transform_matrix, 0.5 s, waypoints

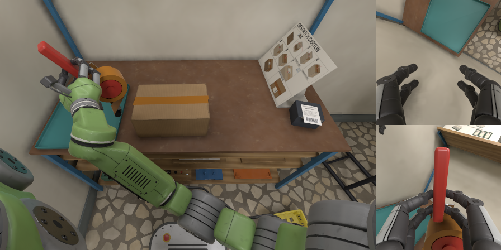R 506 318 415, 88 47 -1, 43 -78 46, 16, tips 19 -14 146, 18 18 146, -18 15 146, -18 -17 146. L 500 691 483, 31 15 -94, -84 -43 -34, 84, tips 18 50 147, 18 -50 147, -18 -50 147, -18 50 147. Base. Head 0 55. Camera 105 6 729, 57 0 -82, 0 -100 0
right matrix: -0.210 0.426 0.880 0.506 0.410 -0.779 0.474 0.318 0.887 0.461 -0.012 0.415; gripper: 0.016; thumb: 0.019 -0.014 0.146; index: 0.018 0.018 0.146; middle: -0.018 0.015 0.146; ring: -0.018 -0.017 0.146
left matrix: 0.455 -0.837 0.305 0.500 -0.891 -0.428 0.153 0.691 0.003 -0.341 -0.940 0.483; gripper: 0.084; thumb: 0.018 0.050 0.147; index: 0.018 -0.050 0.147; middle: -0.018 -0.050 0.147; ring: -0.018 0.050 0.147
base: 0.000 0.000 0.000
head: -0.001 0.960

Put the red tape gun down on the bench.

right matrix: -0.361 0.595 0.718 0.531 0.587 -0.453 0.671 0.197 0.725 0.664 -0.185 0.391; gripper: 0.001; thumb: 0.019 0.008 0.134; index: 0.020 -0.015 0.129; middle: -0.016 -0.012 0.132; ring: -0.016 0.017 0.127
left matrix: 0.367 -0.872 0.324 0.530 -0.924 -0.380 0.024 0.608 0.102 -0.308 -0.946 0.439; gripper: 0.067; thumb: 0.018 0.040 0.146; index: 0.018 -0.037 0.146; middle: -0.018 -0.036 0.146; ring: -0.018 0.035 0.146
